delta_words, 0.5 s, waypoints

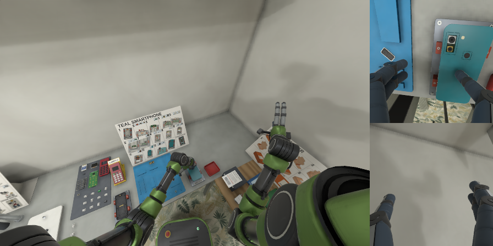R 470 433 456, 34 -20 92, -33 -94 -8, 126, tips 0 -75 146, 12 74 147, -12 74 147. L 11 896 356, -7 100 -3, 91 8 40, 84, tips 0 51 145, 12 -49 147, -12 -50 146. Base. Camera 1707, 0 73 68, 100 0 0

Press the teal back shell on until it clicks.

R near 1 tipaway 0t500500500i500500500m500500500 L down 18 near 1 tipaway 0 open 1i500500500m500499500 B500500500
